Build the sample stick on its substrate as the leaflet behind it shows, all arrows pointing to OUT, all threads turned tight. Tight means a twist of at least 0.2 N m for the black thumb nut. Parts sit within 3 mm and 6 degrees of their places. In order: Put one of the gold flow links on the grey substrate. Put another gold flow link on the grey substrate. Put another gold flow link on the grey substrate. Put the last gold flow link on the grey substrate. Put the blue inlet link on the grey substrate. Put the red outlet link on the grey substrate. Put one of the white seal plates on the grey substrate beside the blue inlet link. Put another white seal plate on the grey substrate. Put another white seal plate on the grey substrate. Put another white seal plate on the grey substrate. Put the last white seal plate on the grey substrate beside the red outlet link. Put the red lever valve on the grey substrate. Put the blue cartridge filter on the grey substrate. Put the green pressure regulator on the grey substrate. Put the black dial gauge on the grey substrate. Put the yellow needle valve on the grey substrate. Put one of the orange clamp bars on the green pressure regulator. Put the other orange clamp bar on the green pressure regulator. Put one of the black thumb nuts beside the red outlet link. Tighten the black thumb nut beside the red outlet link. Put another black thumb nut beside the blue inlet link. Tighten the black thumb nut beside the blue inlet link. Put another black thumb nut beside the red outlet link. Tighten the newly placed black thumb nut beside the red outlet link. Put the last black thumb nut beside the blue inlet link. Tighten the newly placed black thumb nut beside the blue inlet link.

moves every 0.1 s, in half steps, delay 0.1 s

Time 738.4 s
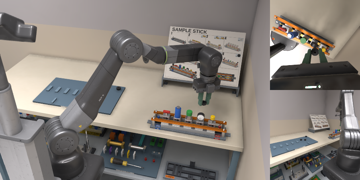C533 R580696515499600500593500536025e492616495

R594524440499460497500
R574542451500468500500
R544562470500480500500
R518574485
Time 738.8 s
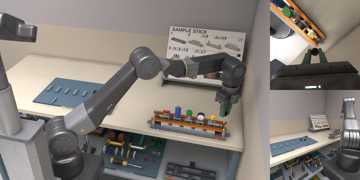C533 R597705504499600500582501557025e506631492

R502564497499498497500
R498548499
R497524501
hold
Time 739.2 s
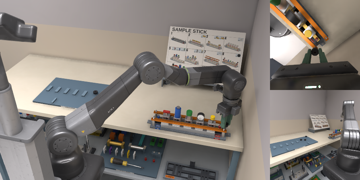C533 R597717504500600500581500558025e508634493

hold
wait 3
R496498500
hold
hold
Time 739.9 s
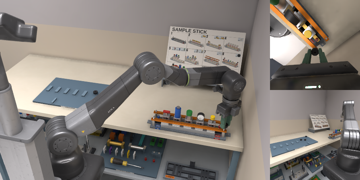C533 R597717504500600500581500558025e508634493

hold
R497504498
R497512498
R498514499
R498514499
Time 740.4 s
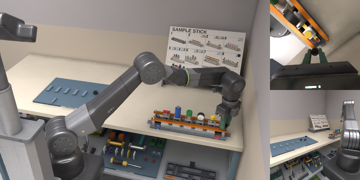C533 R597718504500600500581500558025e508634493

R498510499
R497506498
R497500498
hold
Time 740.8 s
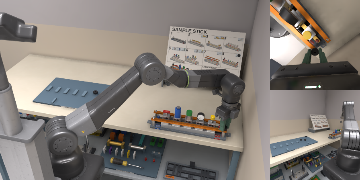C533 R597720504500600500581500558025e509635493

hold
R497500498500546500500
R497500498500592500500
R497500498500608500500
R498500499500610500500
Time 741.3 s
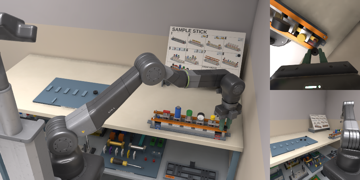C533 R597720504500600500599500517025e509635493

R498500499500610500500
R498500499500608500500
R498500499500608500500
R498500499500610500500
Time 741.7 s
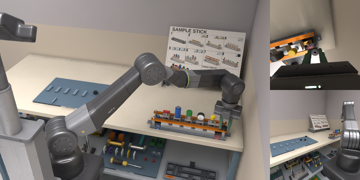C533 R597720504500600500579500438025e509635493

R498500499500610500500
R498500499500610500500
R498500499500610500500
R498500499500608500500
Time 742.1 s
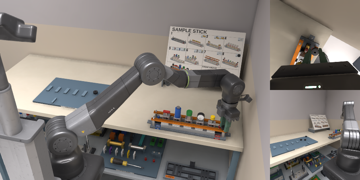C533 R597721504500600500517500401025e509635493

R498500499500608500500
R498500499500610500500
R498500499500610500500
R497500498500608500500
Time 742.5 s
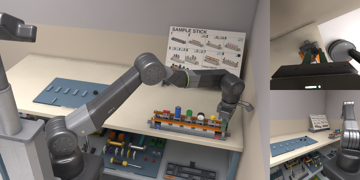C533 R597721504500600500430500428025e509635493

R497500498500608500500
R497500498500610500500
R497500498500610500500
R497500498500610500500
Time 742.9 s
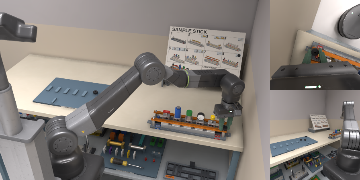C533 R597721504500600500400500503025e508635493

R497500498500610500500
R497500498500604500500
R497500498500574500500
R497500498500542500500
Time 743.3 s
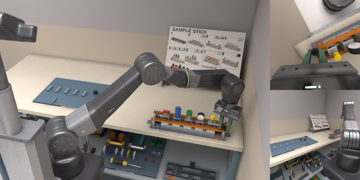C533 R597721504500600500432500573025e509635493

R497500498500520500500
hold
hold
R497500498500498500510
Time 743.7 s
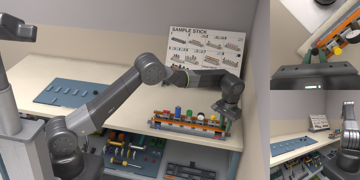C533 R597721504500600500442500581025e509635493

R497500498500498500506
hold
hold
hold
hold
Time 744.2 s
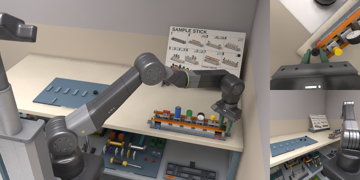C533 R597721504500600500442500581031e509635493

R498498499500492500500
R498498499500454500500
R498498499500412500500
R498496499500394500500
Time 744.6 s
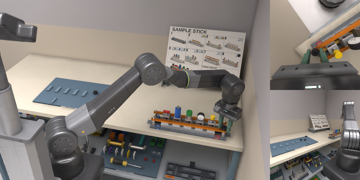C533 R597721504500600500417500556031e509635493

R497496498500392500500
R497498498500392500500
R498498499502390501500
R498498499502390501500
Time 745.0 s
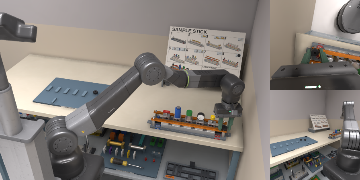C533 R597721504500600500401500487031e509635493

R498498499500392500500
R496498500501392498500
R496498500501390498500
R498498499500390500500
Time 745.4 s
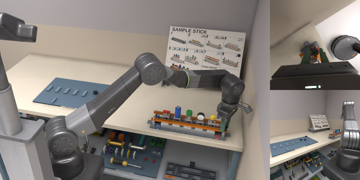C533 R597721504500600500443500418031e509635493

R498498499500390500500
R498498499500392500500
R497496498500392500500
R497498498500390500500
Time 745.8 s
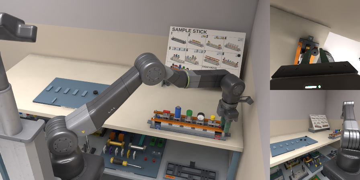C533 R597721504500600500533500406031e509635493

R498498499500390500500
R498498499500392500500
R498498499501392498500
R498498499501390498500
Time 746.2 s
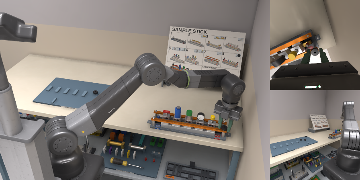C533 R597721504499600500587501452031e509635493

R497496498500390500500
R497498498500392500500
R498498499501396498500
R498498499501424498500
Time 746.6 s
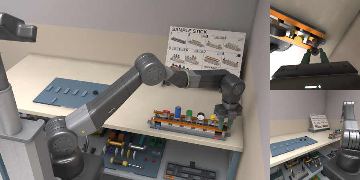C533 R597721504500600500595500532031e509635493

R498498499500458500500
R497498501498482499500
R496498500498494499500
hold
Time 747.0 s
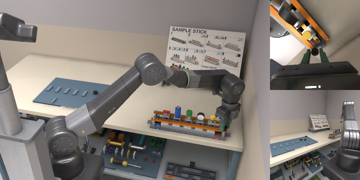C533 R597721504500600500581500559031e508635493

R498498499500500500482
hold
R498498499
hold
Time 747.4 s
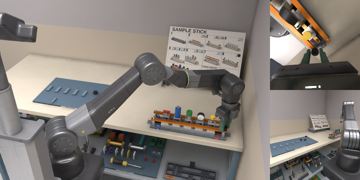C533 R597721504500600500581500559031e509635493

hold
hold
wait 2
R497498498500546500500
R497498498500594500500
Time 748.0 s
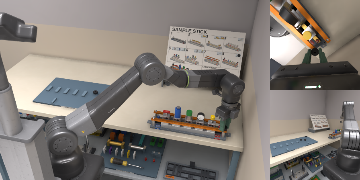C533 R597721504500600500581500559025e509635493

R497498498500608500500
R497498498501608498500
R497498498501610498500
R497498498500610500500
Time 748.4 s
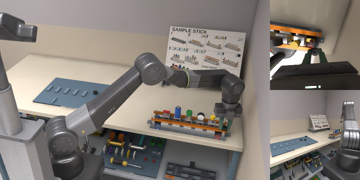C533 R597721504500600500597500476025e509635493

R497498498500610500500
R497498498500608500500
R497498498500608500500
R497498498500610500500
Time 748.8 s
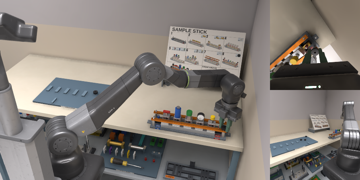C533 R597721504500600500556500417025e509635493

R497498498500610500500
R497498498500610500500
R497498498500610500500
R497498498500608500500
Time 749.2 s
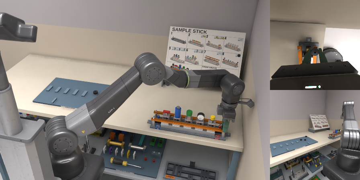C533 R597721504500600500466500406025e508635493

R497498498500608500500
R497498498500610500500
R497498498500610500500
R497498498500610500500
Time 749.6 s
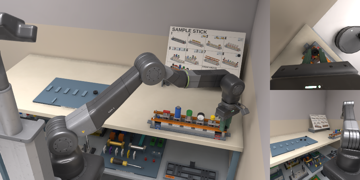C533 R597721504500600500407500462025e508635493

R497498498500608500500
R497498498500608500500
R497498498500610500500
R497498498500604500500
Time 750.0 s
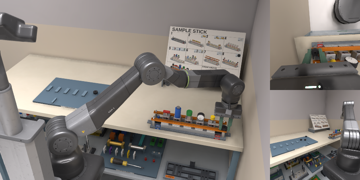C533 R597721504500600500410500543025e508635493

R497498498500576500500
R497498498500544500510
R497498498500520500506
hold
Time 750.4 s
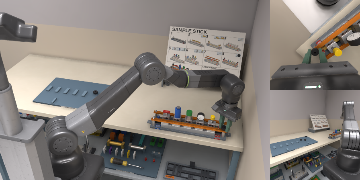C533 R597721504500600500441500581025e508635493

hold
hold
hold
hold
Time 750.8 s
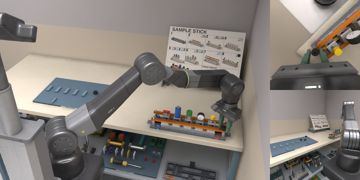C533 R597721504500600500442500581031e508635493

hold
R498498499500454500500
R498498499500406500500
R498498499500392500500
R498498499500392500500
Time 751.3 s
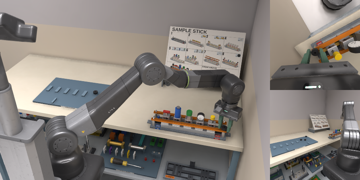C533 R597721504500600500412500548031e509635493

R497498498500390500500
R497498498500390500500
R498496499500392500500
R498498499500392500500
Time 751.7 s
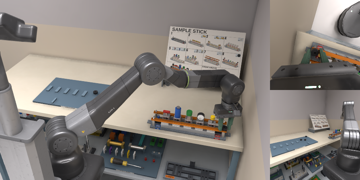C533 R597721504500600500406500467031e509635493

R497498501500390500500
R496498500500390500500
R497498498500392500500
R498498499500392500500
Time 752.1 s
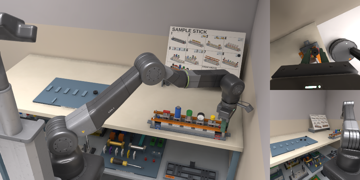C533 R597721504500600500462500408031e508635493

R498498499500390500500
R498498499500390500500
R498498499500392500500
R498498499500392500500
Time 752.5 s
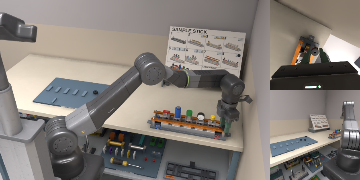C533 R597721504500600500543500410031e509635493

R497498498500390500500
R497498498500390500500
R498498499500392500500
R498498499500392500500
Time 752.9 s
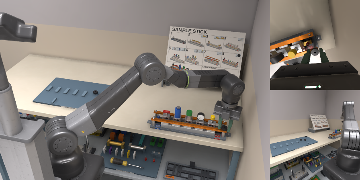C533 R597721504500600500596500471031e509635493

R497498498500390500500
R497498498500396500500
R498498499501424498500
R497498501501456498500
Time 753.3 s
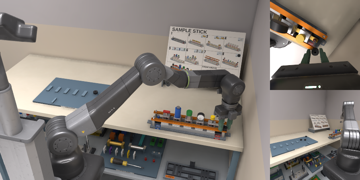C533 R597721504500600500588500547031e509635493

R498496499500482500500
R498496499500496500500
hold
R497498498500500500482
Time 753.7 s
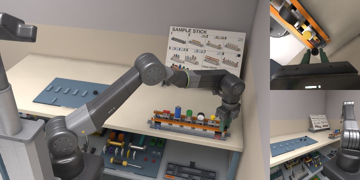C533 R597721504500600500581500558031e509635493

hold
hold
hold
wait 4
R496498500500546500500
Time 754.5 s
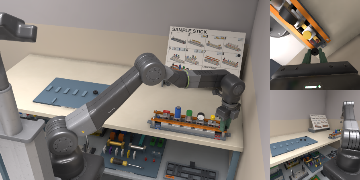C533 R597721504500600500581500558025e509635493

R496498500500592500500
R496498500500608500500
R497498498500610500500
R498498499500610500500
